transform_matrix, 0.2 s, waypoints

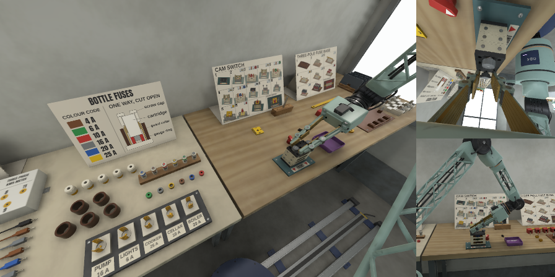R 582 23 123, -62 60 -51, -69 -72 -1, 34. Base. Camera 56 238 602, 65 24 -72, 35 -94 0
matrix: 0.371 -0.691 -0.620 0.582 -0.346 -0.722 0.599 0.023 -0.862 -0.008 -0.507 0.123; gripper: 0.034
base: 0.000 0.000 0.000

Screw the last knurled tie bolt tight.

matrix: 0.475 -0.691 -0.545 0.580 -0.447 -0.723 0.526 0.026 -0.758 -0.006 -0.653 0.126
